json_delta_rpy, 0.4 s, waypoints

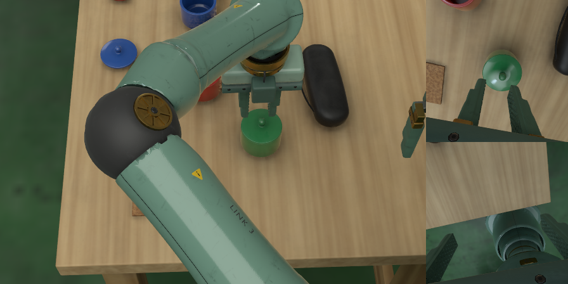R 408 54 224, 0 0 -100, 0 -100 0, 110. L 550 290 109, 0 1 -100, 2 -100 -1, 30. Camera -35 358 998, 51 0 -86, -3 -100 -2

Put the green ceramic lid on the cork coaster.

{"right": {"position": {"x": -0.1, "y": 0.0, "z": -0.2}}, "left": {"position": {"x": 2.9, "y": -7.2, "z": -18.8}, "rotation": {"roll": -0.1, "pitch": 0.2, "yaw": 0.0}}}
